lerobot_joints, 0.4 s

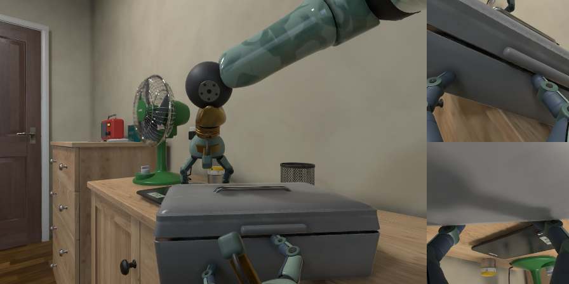R joints -25 124 21 116 81 -58 -3, 426 -312 877, 35 -25 -90, 57 82 0, 51, tips 0 -31 97, 0 31 97. L joints 63 -14 -114 106 -41 -90 -154, 263 -237 840, 79 -61 6, -58 -71 39, 59, tips 0 33 97, 0 -38 96. Torso joints 254. Head -40 0. Camera 106 -60 955, 76 -64 0, -64 -76 0
{"right_j1.pos": -24.7, "right_j2.pos": 124.5, "right_j3.pos": 20.5, "right_j4.pos": 116.0, "right_j5.pos": 81.4, "right_j6.pos": -58.4, "right_j7.pos": -3.5, "right_grip.pos": 62, "right_thumb_x.pos": 0.0, "right_thumb_y.pos": -31.2, "right_thumb_z.pos": 96.6, "right_index_x.pos": 0.0, "right_index_y.pos": 31.2, "right_index_z.pos": 97.0, "left_j1.pos": 62.9, "left_j2.pos": -13.5, "left_j3.pos": -114.0, "left_j4.pos": 105.6, "left_j5.pos": -40.5, "left_j6.pos": -89.9, "left_j7.pos": -154.3, "left_grip.pos": 71, "left_thumb_x.pos": 0.0, "left_thumb_y.pos": 32.6, "left_thumb_z.pos": 97.5, "left_index_x.pos": 0.0, "left_index_y.pos": -37.5, "left_index_z.pos": 96.0, "t1.pos": 254.3, "pan.pos": -40.1, "tilt.pos": 0.1}

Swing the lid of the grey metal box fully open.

{"right_j1.pos": -25.0, "right_j2.pos": 124.7, "right_j3.pos": 20.5, "right_j4.pos": 116.2, "right_j5.pos": 81.5, "right_j6.pos": -58.3, "right_j7.pos": -3.0, "right_grip.pos": 56, "right_thumb_x.pos": 0.0, "right_thumb_y.pos": -29.2, "right_thumb_z.pos": 96.6, "right_index_x.pos": 0.0, "right_index_y.pos": 28.1, "right_index_z.pos": 97.0, "left_j1.pos": 59.5, "left_j2.pos": -13.3, "left_j3.pos": -110.8, "left_j4.pos": 104.4, "left_j5.pos": -43.1, "left_j6.pos": -88.4, "left_j7.pos": -144.9, "left_grip.pos": 100, "left_thumb_x.pos": 0.0, "left_thumb_y.pos": 50.6, "left_thumb_z.pos": 94.0, "left_index_x.pos": 0.0, "left_index_y.pos": -48.5, "left_index_z.pos": 97.0, "t1.pos": 254.3, "pan.pos": -40.1, "tilt.pos": 0.1}
